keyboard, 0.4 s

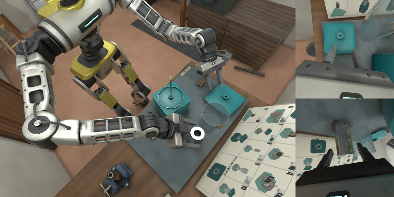R 92 604 160, 74 67 2, -3 0 100, 76. L 214 621 385, 26 82 -52, -90 0 -44, 47. Base. Camera 707, -12 87 47, 99 14 0

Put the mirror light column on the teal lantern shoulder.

R> d17 f15 w1
